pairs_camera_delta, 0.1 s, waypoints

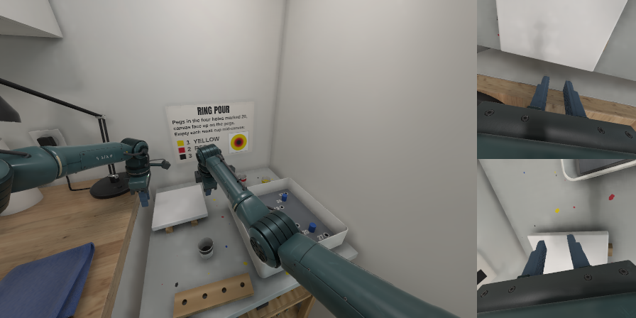R -131 121 661, -17 64 75, 32 75 -57, 37. L -345 153 590, -10 89 45, 34 46 -82, 26. Base. Head -9 28. Camera 514, 0 -89 -46

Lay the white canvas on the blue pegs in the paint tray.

R: position x=-2 y=+42 z=+28 rotation rx=+0.0 ry=+0.0 rz=-0.1 grip=-11 | L: position x=+1 y=+45 z=+26 rotation rx=-0.2 ry=+0.5 rz=-0.4 | base forward=+0 left=+0 turn_left=+0.0
